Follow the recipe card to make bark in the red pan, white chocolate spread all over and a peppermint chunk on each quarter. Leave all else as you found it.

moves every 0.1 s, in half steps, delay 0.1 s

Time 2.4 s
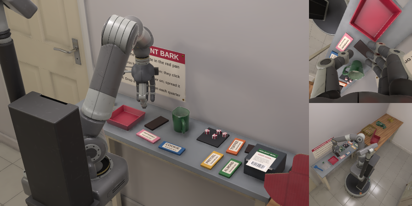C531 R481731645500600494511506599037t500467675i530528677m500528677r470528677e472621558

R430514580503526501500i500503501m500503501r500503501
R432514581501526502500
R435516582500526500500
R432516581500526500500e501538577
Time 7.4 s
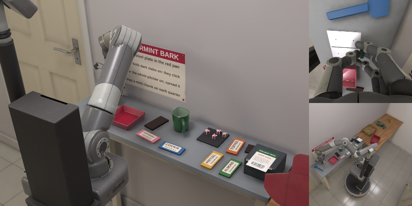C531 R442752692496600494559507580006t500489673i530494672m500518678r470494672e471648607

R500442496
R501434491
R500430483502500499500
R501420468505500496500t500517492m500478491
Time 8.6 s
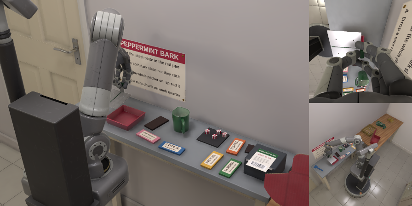C531 R458723666507599510558488580006t500489674i530494672m500518678r470494672e461620568

R540542493505500496500
R525530499503500497500
R515518499
R506508500
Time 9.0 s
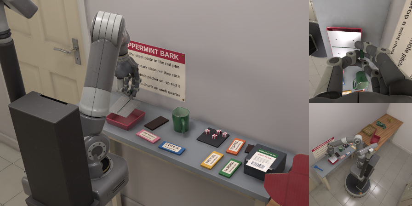C531 R466731664509599513558484580006t500489674i530493672m500518679r470493672e462620566

hold
Rm500476490
hold
hold
R503522501494500502500
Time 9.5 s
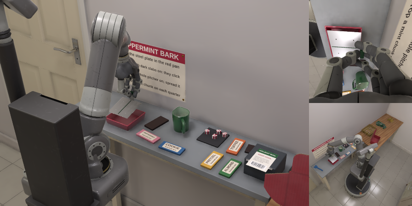C531 R466732664509599514558484580006t500489674i530493672m500517678r470493672e463620566

R503544503488500507500
R504552505486500509500
R503548503488500509500e543530540
R503538501491500505500e535528532
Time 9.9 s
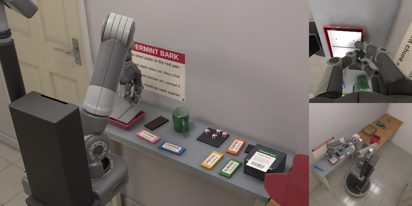C531 R467741665504600505558493581006t500489674i530493672m500517678r470493672e469624573

R504530505493500505500
R501526504493500505500
R501522502495500504500
R501516502495500504500
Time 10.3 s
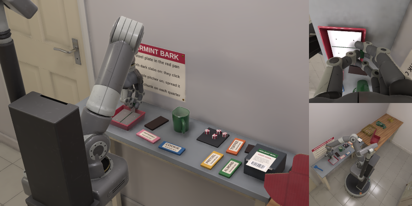C531 R467748665501600500558500581006t500489674i530493672m500517678r470493672e475630580

R503512501t500513495m500481493
R503508501t500504498m500493498
R500502500t500499500i500501500m500501500r500501500
Rt500498499i500502500m500502499r500502500
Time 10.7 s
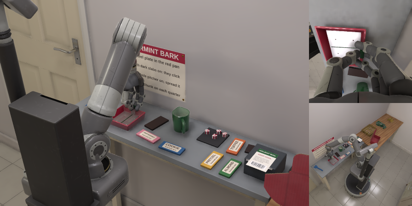C531 R467751666499600498558502581007t500488674i530493672m500518679r470493672e477632582

Rt500497499i500504500m500503499r500504500
Rt500496500i500505501m500503500r500505501
Rt500487501i500522504m500510500r500522504
Rt500489502i500524505m500507500r500524505
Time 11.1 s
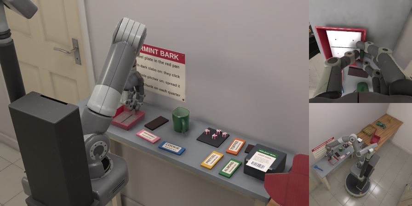C531 R467750666499600498558502581015t500484674i530498673m500522678r470497673e477632582

Ri500521504m500502499r500521504
Ri500512503m500497500r500512503
Ri500507502
Rm500498500r500503501
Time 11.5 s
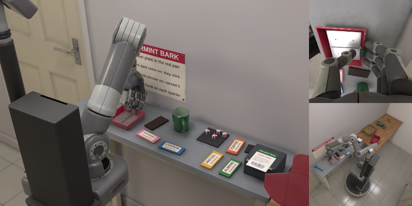C531 R467750666499600498558502581028t500475676i530521678m500526678r470521678e477632582

Ri500502500r500502500
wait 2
R503474497t500492500i500508500m500508500r500508500
R506452493498504501500t500483500i500516500m500516500r500517500
R509460490500516500500i500515500
